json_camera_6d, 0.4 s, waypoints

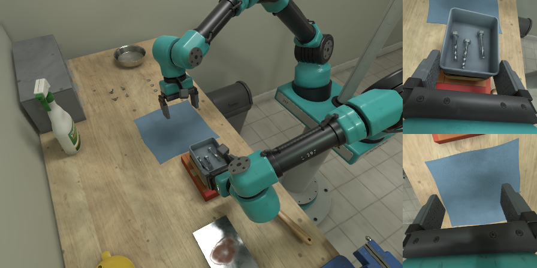R -68 -85 859, 12 82 56, -87 35 -34, 94. L 50 98 752, -42 -26 87, 88 -34 32, 89. Camera 732, 2 -65 -76
{"right": {"position": [-0.068, -0.085, 0.859], "rotation": [0.477, 0.446, -0.757, -0.871, 0.355, -0.339], "gripper": 0.094}, "left": {"position": [0.050, 0.098, 0.752], "rotation": [-0.216, -0.901, -0.377, 0.884, -0.345, 0.317], "gripper": 0.089}}

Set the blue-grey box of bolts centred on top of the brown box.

{"right": {"position": [-0.068, -0.085, 0.859], "rotation": [0.477, 0.447, -0.757, -0.871, 0.356, -0.338], "gripper": 0.094}, "left": {"position": [0.050, 0.100, 0.755], "rotation": [-0.216, -0.900, -0.378, 0.883, -0.345, 0.317], "gripper": 0.086}}
